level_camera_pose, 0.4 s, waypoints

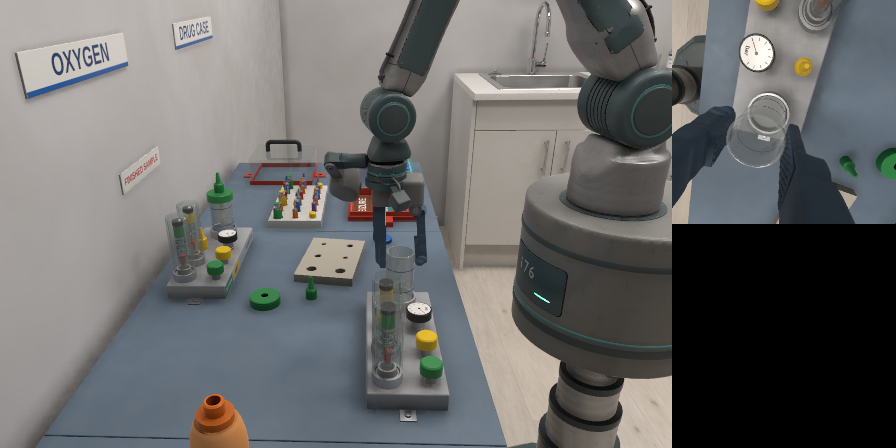R 78 427 841, 1 100 0, -100 1 9, 48. Base. Camera 549, -1 40 92, 100 2 0
R520607460501600500400501509048 B500500500

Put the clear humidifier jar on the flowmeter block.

R520608460501600500400501509045 B501499500
